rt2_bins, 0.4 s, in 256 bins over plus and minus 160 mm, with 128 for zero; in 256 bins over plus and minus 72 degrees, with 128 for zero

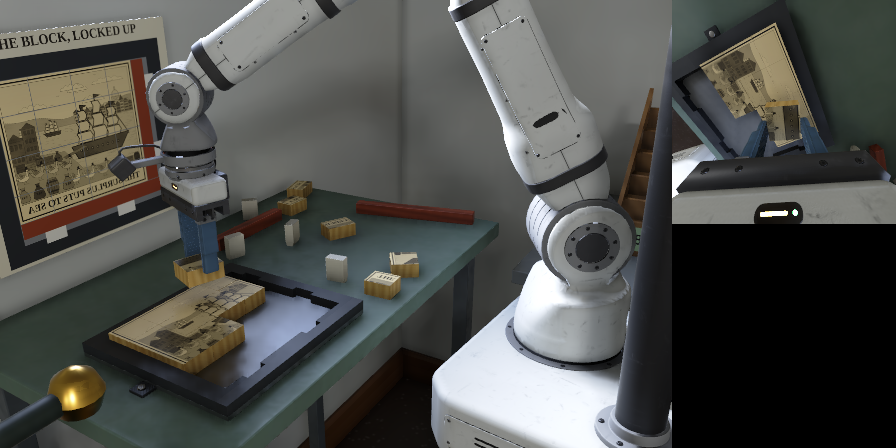R 467 292 95, 0 0 -100, 97 -25 0, 45. Base. Camera -201 803 461, 60 -71 -37, -78 -63 -4

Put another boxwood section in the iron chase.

0 72 116 110 128 128 158 171 128 128 128
